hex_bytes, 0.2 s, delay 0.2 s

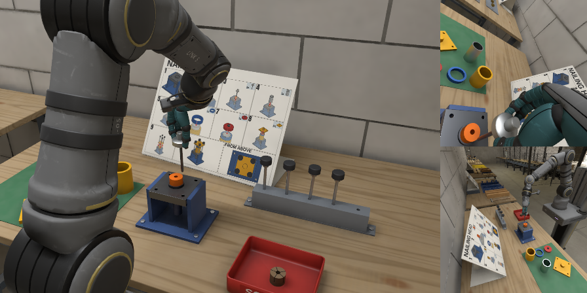R -81 389 761, 0 100 0, -47 0 88, 28, tips 13 18 104, 20 59 105, 5 58 105. Base. Camera 605, 0 47 88, 100 0 0

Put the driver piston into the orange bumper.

800800800800800800D5D800800800800800800800800800800800800
